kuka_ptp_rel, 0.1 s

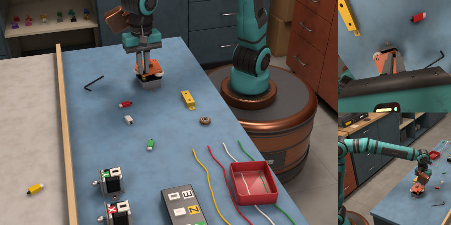R joints 3 9 98 0 72 119, 744 -25 73, 1 0 -100, 85 -52 1, 9. Camera 1588 763 698, -64 -52 -57, -62 78 -2

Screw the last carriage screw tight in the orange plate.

PTP_REL {A1 -0.06, A2 -0.06, A3 0.07, A4 0.01, A5 -0.02, A6 11.13}
GRIP(0.0)
